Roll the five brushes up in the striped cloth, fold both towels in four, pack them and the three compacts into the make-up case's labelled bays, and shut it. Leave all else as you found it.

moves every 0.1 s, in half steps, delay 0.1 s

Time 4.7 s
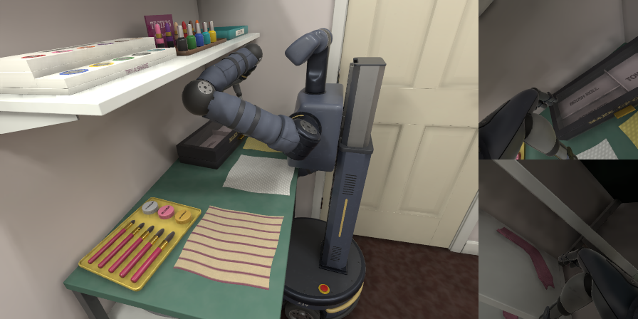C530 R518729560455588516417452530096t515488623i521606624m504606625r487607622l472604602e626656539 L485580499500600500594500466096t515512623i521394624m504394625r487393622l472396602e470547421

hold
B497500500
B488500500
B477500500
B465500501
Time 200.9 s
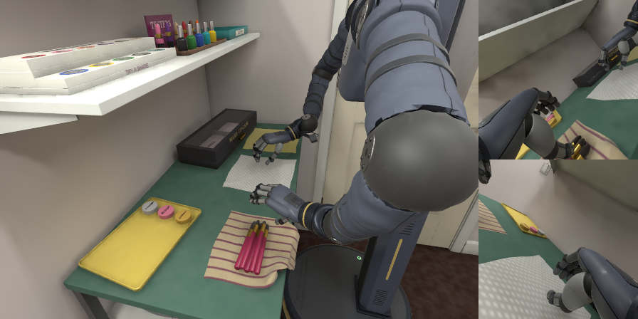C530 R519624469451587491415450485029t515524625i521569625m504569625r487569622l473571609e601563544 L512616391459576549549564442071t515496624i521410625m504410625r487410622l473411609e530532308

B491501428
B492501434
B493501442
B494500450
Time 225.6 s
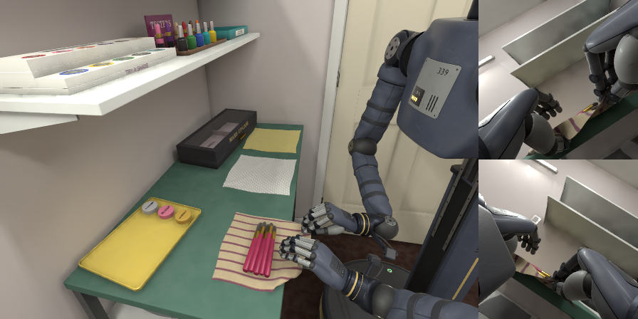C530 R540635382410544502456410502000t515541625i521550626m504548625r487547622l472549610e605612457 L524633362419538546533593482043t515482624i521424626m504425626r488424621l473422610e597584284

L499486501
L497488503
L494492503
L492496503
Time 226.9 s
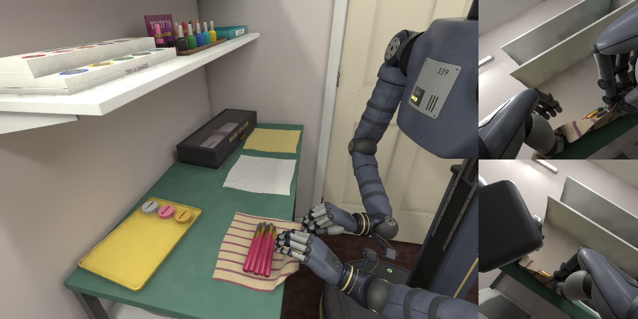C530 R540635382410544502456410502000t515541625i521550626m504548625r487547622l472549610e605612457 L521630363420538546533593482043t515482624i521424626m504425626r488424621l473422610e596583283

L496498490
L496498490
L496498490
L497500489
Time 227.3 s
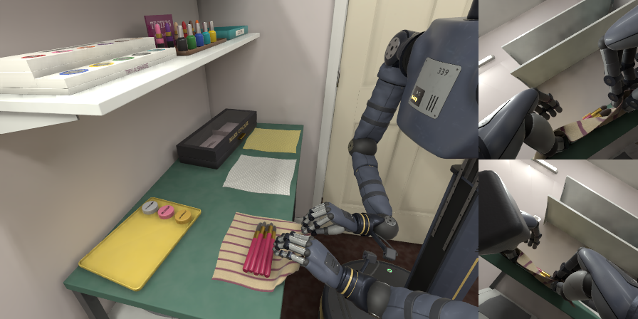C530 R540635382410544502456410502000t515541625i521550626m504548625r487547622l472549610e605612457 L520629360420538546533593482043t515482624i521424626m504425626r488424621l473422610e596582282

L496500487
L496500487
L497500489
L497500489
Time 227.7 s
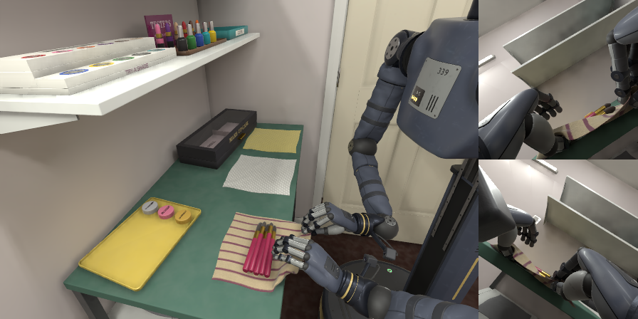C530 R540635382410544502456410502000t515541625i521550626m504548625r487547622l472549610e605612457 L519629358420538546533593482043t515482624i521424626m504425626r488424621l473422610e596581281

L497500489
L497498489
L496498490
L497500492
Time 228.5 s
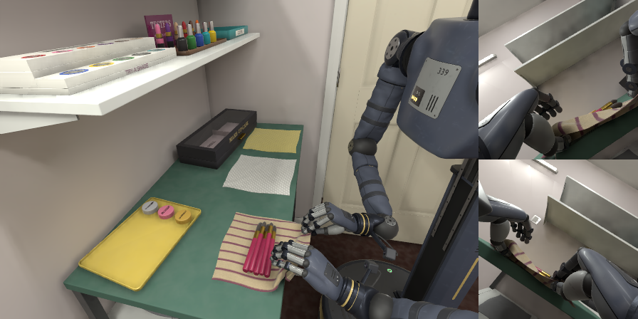C530 R540635382410544502456410502000t515541625i521550626m504548625r487547622l472549610e605612457 L518629354420538546533593482043t515482624i521424626m504425626r488424621l473422610e596579280

hold
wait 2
L499500499
L499500496
L497498492500498500500
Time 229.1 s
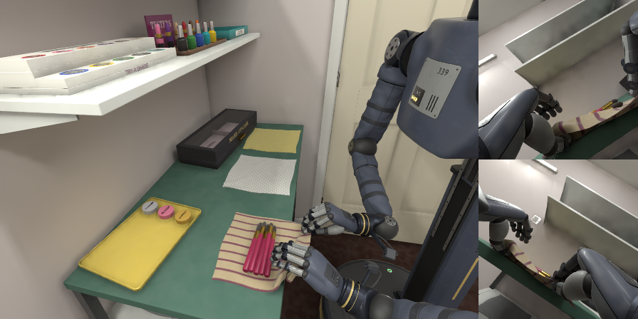C530 R540635382410544502456410502000t515541625i521550626m504548625r487547622l472549610e605612457 L518629354420538546533593482043t515482624i521424626m504425626r488424621l473422610e596579280

L497498489
L497500489500498500500
L496500490500496500500
L496500490
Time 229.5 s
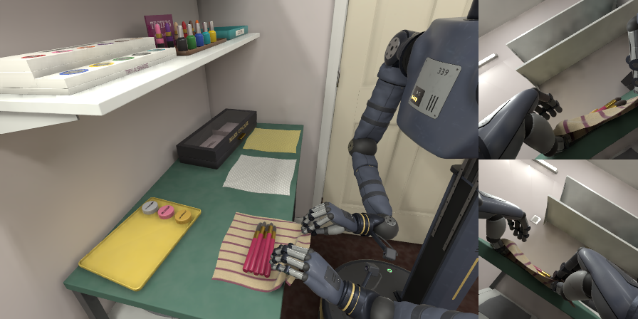C530 R540635382410544502456410502000t515541625i521550626m504548625r487547622l472549610e605612457 L517629351419538545533593482043t515482624i521424626m504425626r488424621l473422610e596579279

L496500490500498500500
L497500489500498500500
L497500489500496500500
L497500489
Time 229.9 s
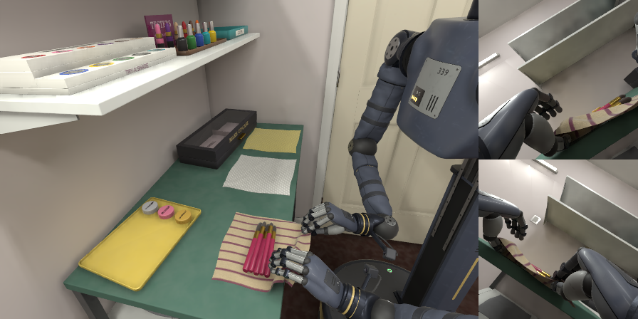C530 R540635382410544502456410502000t515541625i521550626m504548625r487547622l472549610e605612457 L516629349418538543534593483043t515482624i521424626m504425626r488424621l473422610e597578279

L497498489500496500500
L499498490
L500500492500498500500
L499500493
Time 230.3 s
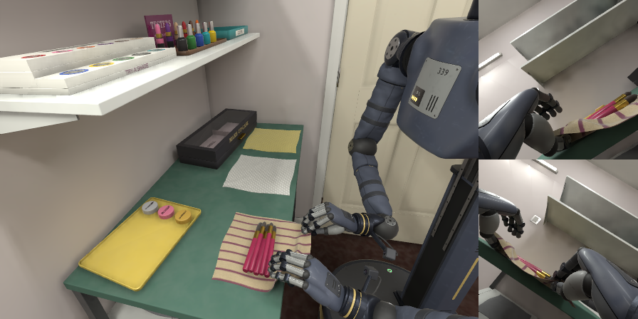C530 R540635382410544502456410502000t515541625i521550626m504548625r487547622l472549610e605612457 L516629347417538541534593484043t515482624i521424626m504425626r488424621l473422610e597578279

L499500496
hold
hold
L504500499
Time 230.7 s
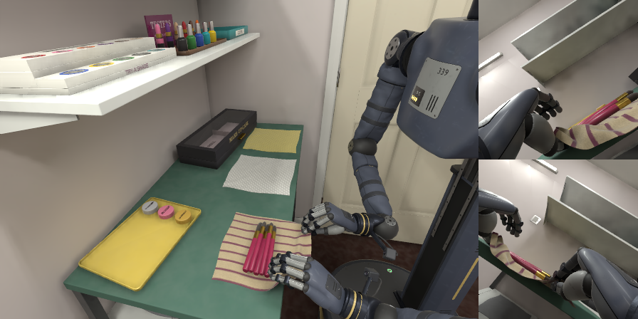C530 R540635382410544502456410502000t515541625i521550626m504548625r487547622l472549610e605612457 L516629346417538541534593484043t515482624i521424626m504425626r488424621l473422610e597577278

L507500499
L511500497
L511502497
L511502497
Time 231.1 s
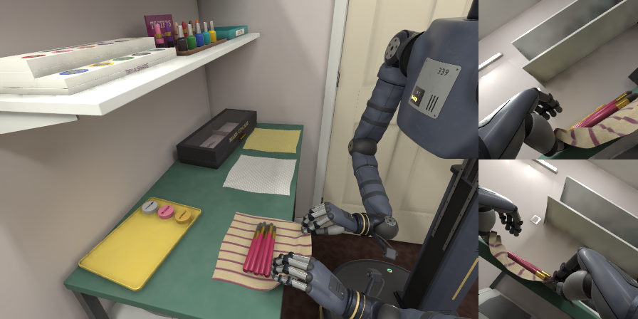C530 R540635382410544502456410502000t515541625i521550626m504548625r487547622l472549610e605612457 L517629345417538541534593484043t515482624i521424626m504425626r488424621l473422610e598577278

L511504497
L510506499
L508508500
L508508500
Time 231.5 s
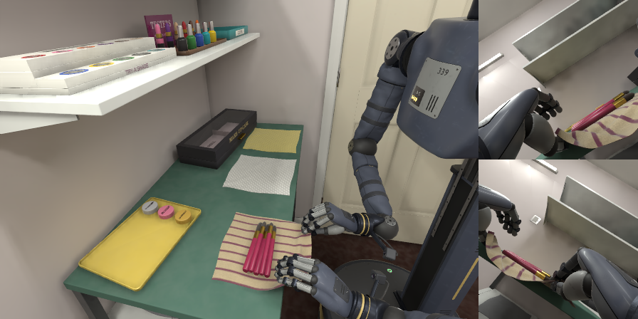C530 R540635382410544502456410502000t515541625i521550626m504548625r487547622l472549610e605612457 L519630345417538541534593484043t515482624i521424626m504425626r488424621l473422610e599577278

L507510499
L506510500
L507510501
L507510501
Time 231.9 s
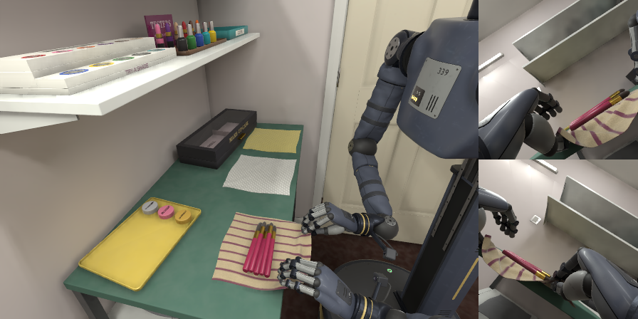C530 R540635382410544502456410502000t515541625i521550626m504548625r487547622l472549610e605612457 L521632344417538541534593484043t515482624i521424626m504425626r488424621l473422610e599578278

L507510501499498499500
L508510503497498494500
L509506506497500494500
L507502507497500494500
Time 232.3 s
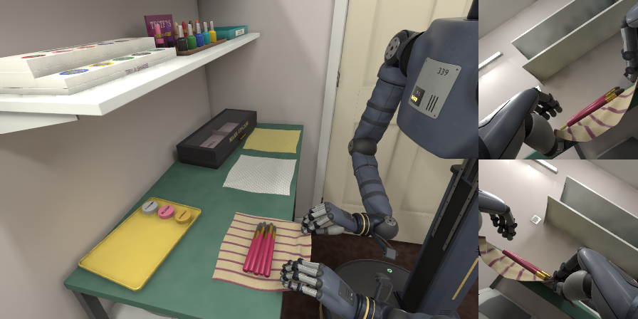C530 R540635382410544502456410502000t515541625i521550626m504548625r487547622l472549610e605612457 L523635345417540540536592483043t515482624i521424626m504425626r488424621l473422610e600579279

L507500507497500494500
L504500504
L503500506499500499500
L501498504499500499500
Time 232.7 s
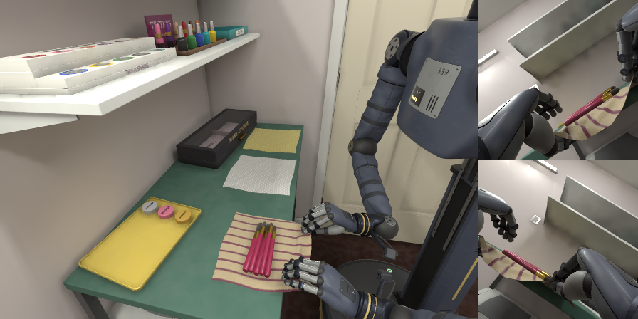C530 R540635382410544502456410502000t515541625i521550626m504548625r487547622l472549610e605612457 L524635346419543539539590482043t515482624i521424626m504425626r488424621l473422610e600578278

hold
hold
hold
L501502499t500495500i500506500m500505500r500505500l500503500
hold
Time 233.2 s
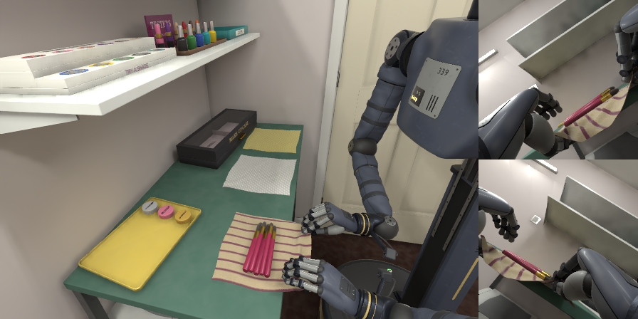C530 R540635382410544502456410502000t515541625i521550626m504548625r487547622l472549610e605612457 L524635346419544539540590481043t515482624i521424626m504425626r488424621l473422610e600578278

L504504499500500497500i500507500m500506500
L504502499t500496500i500507500m500506500r500505500l500503500
L504502499t500496500i500507500m500506500r500505500l500503500
L504502499i500507500m500506500l500504500e494496497
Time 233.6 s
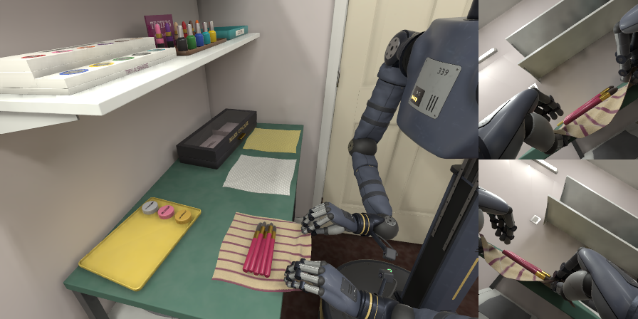C530 R540635382410544502456410502000t515541625i521550626m504548625r487547622l472549610e605612457 L525635346419545539541589481027t515476624i521435626m504433626r488432621l473426610e601577277

L504502499499500499500t500496500i500507500m500506500r500505500l500503500
L504502499t500496500i500507500m500506500r500505500l500504500
L504502499t500496500i500507499m500506499l500505500
L504502499t500496500i500507499m500506499r500505500l500505500
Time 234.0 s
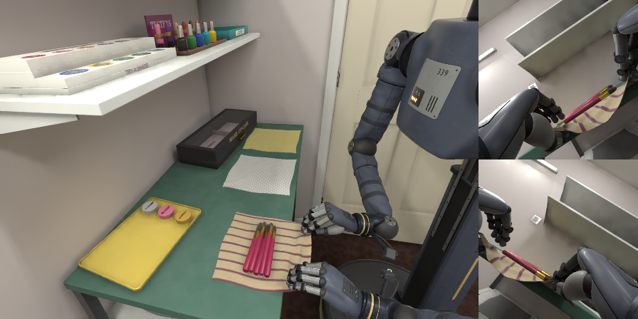C530 R539635382410544502456410502000t515541625i521550626m504548625r487547622l472549610e605612457 L526636346420546538541589481016t515472624i521442626m504440626r488437621l472430610e600577277

L504502499499500499500t500496500i500506500m500505500r500505500l500506500
L504504499t499495500i500505500m500504500l500506500
L504502499t499495500i500506499m500504500r500505500l500506500
L506502500t500495500i500506498m500505500r500505500l500506500
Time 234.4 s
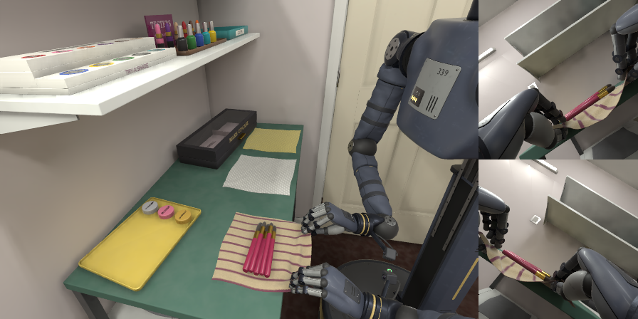C530 R539635382410544502456410502000t515541625i521550626m504548625r487547622l472549610e605612457 L526637345420546538542589480005t515467624i521449626m504446625r488442621l472437610e600577277

L504502499500500497500t500495500m500505500r500505500l500506499
Lt500495500m500505500r500505500l500506499
L500498500500500500500t500494500m500504500r500505500l500506500
Lt500493500r500505500l500505500
